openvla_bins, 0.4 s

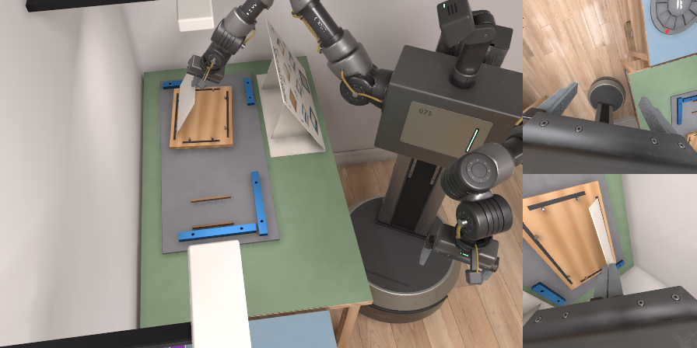R -220 -302 1703, -46 31 83, -88 -24 -40, 0. L 407 202 1093, 2 60 80, -92 -30 25, 110. Base. Camera 2166, -2 -60 -80

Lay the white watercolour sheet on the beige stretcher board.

129 139 142 128 129 129 1 128 128 128 128 128 128 255 128 128 128
